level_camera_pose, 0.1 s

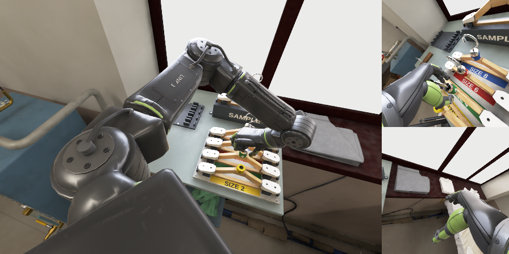R 516 238 153, 0 100 0, 81 0 59, 96, tips 15 -12 123, 21 106 124, 4 106 125, -13 107 122, -28 104 102. L 193 509 350, 0 100 0, 74 1 -68, 41, tips 15 -19 124, 24 -75 126, 6 -74 126, -10 -40 66, -21 -39 59. Base. Head 54 48. Camera 637, 0 74 67, 100 0 0
R629559288500600500581500559096t500500500i500500500m500500500r500500500l500500500 L548627337500600500574501432041t500500500i500500500m500500500r500500500l500500500 B500500500 E500500

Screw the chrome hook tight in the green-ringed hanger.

R629560288 L548627337500600500573501432032t500494500i500508500m500507500
